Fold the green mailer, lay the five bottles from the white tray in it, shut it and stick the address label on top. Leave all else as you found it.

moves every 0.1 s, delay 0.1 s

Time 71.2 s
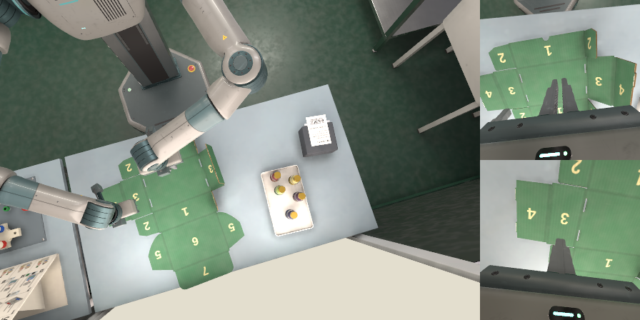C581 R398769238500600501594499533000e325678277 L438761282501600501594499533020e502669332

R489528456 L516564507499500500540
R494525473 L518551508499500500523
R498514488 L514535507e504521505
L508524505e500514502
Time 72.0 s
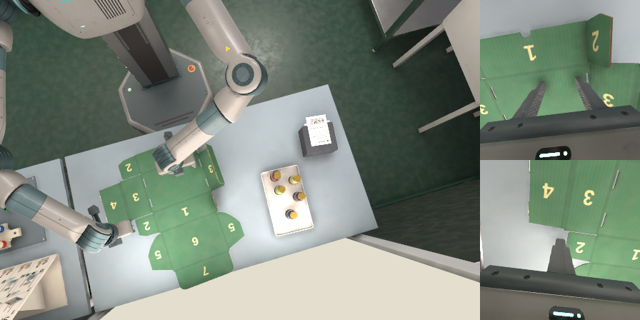C581 R394777226500600500594500533000e331684277 L444781284500600500594500533072e504681334

hold
hold
R503508501 L502514502
R505516501
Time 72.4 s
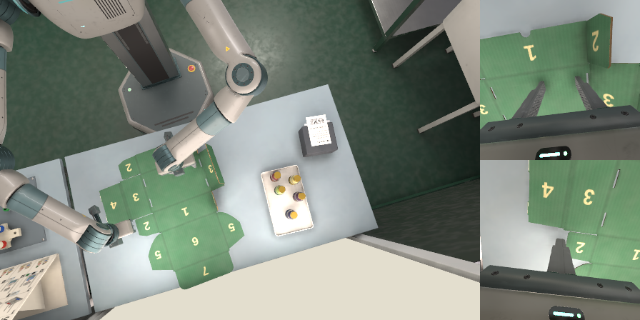C581 R394778226500600500594500533000e332684277 L444781284500600500594500533072e504682334

R506518502
R505512501
R507505502
R509501503
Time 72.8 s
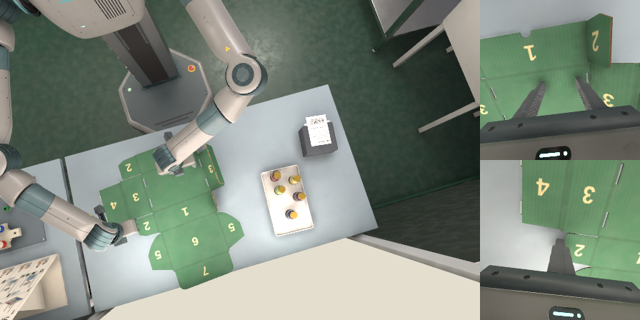C581 R396782226500600500594500533000e335687278 L444781284500600500594500533072e504682334

R509501503
R509500503
R509492503
R510483504501500498500
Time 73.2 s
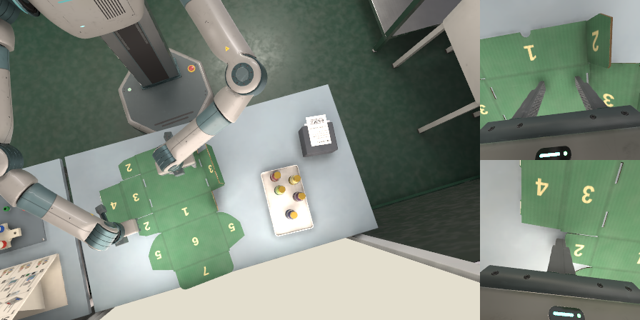C581 R397782226499600500594501533000e336687278 L444781284500600500594500533072e504682334

R513474506503500491500
R517471508506500483500
R522473511509499474500
R527477512511499470500 L501514502
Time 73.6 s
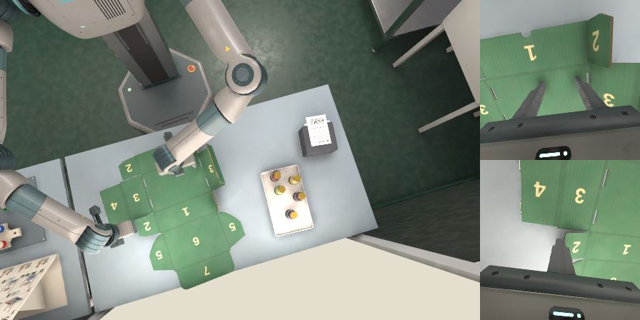C581 R400772227514599504594486532000e328684278 L444781284500600500594500534072e504682334

R531483514511499471500
R533489513509499476500
R532494510506500484500e501513503
R531501510
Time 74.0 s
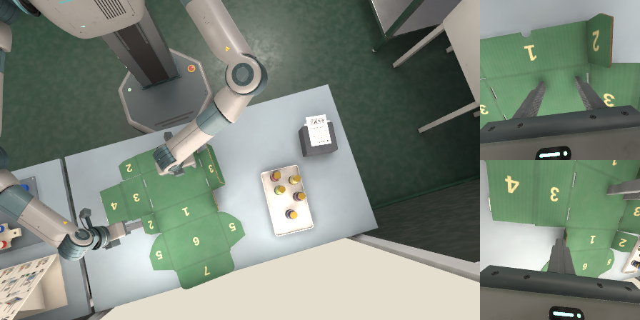C581 R411768231542590515584456530000e323690279 L444781284500600500594500534072e504682334

R531508511500500499500
R531512511499500503500
R530515511498500504500
R528516510498500505500
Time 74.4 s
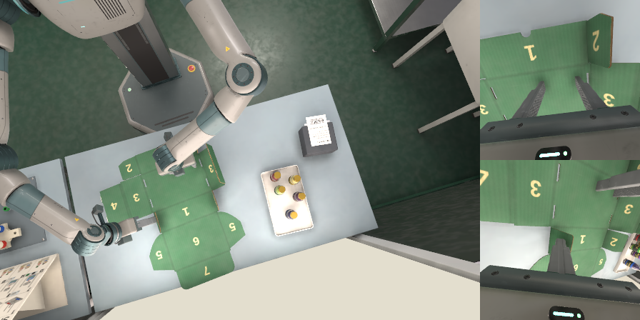C581 R421771235541590515585456530000e330692279 L444781284500600500594500534072e504682334

R526519510
R523521509
R515516506
R506505503500501501500
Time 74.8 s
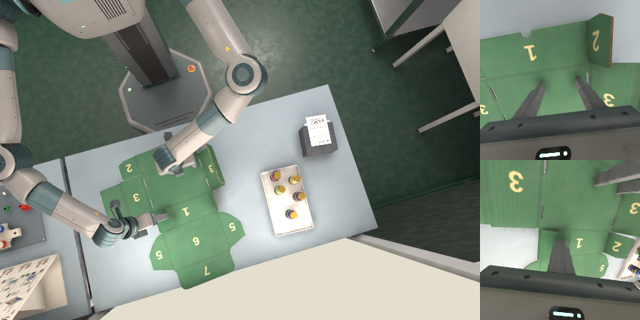C581 R429778238538591514586459531000e338695280 L444781284500600500594500534072e504682334

R493481504498500505500
R481460509496500510500
R467452519495500514500
R458460530495500515500
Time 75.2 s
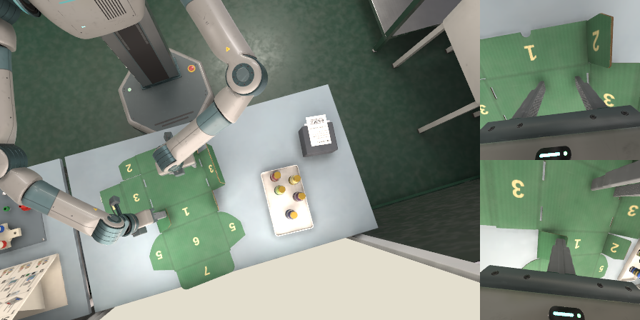C581 R424768241530595510590469532000e333685278 L444781284500600500594500534072e504682334

R450478539496500514500e460466498
R445493544496500512500e457474501
R443505546497500511500
R442511546498500510500
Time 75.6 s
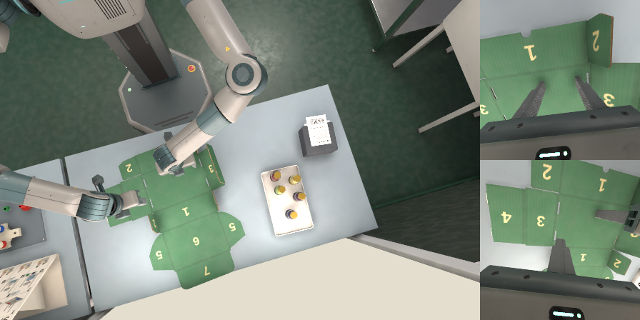C581 R406763255515599504593484533000e318675278 L444781284500600500594500534072e504682334

R442519543498500509500
R442526540498500509500
R443532536498500509500
R447533532499500508500
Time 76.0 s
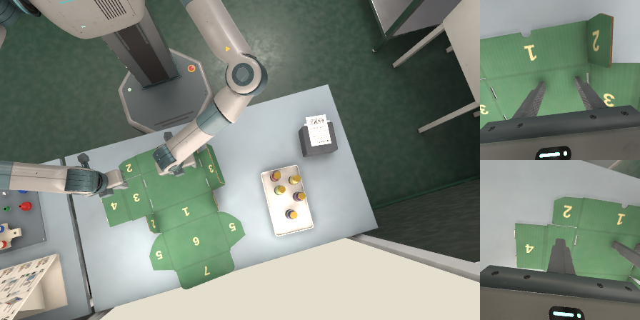C581 R386771270505600500594495533000e304675281 L444781284500600500594500534072e504682334

R464524521
R482512511500500503500
hold
hold
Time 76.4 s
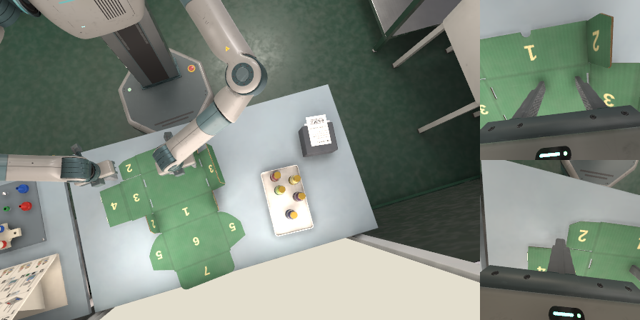C581 R377777275500600500594500533000e298678283 L444781284500600500594500534072e504682334

R501500500
R501502500
R504509500500499500500
R507517500
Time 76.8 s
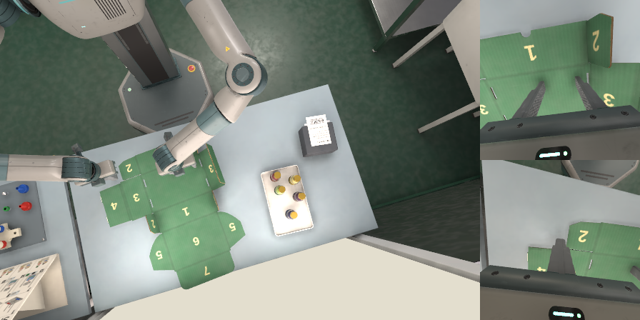C581 R377778275500600500594500533000e299678283 L444781284500600500594500534072e504682334

R508517500
R507512501
R508505502e510500497
R509501503e510499497
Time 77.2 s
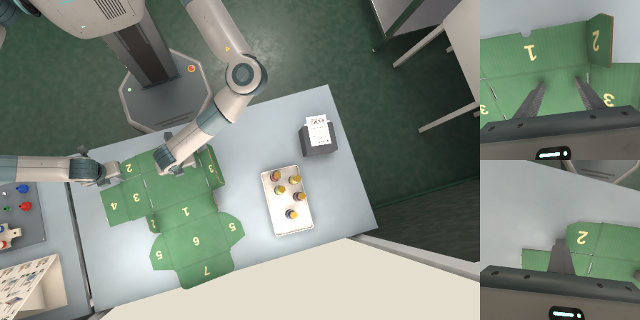C581 R379782275500600500594501534000e302681282 L444781284500600500594500534072e504682334

R509501503
R509500503
R510492503
R511483504501499497500
